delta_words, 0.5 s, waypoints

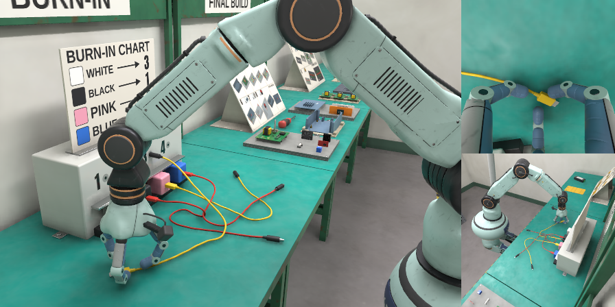R -173 469 606, -3 100 -1, -91 -4 -42, 35, tips 0 -25 133, 22 12 132, -22 13 132. Base. Camera 1254, 1 36 93, 100 -3 0

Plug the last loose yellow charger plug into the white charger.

R left 1 down 8 tipaway 0 close 1t500500500i498499500m502499500 B500500500
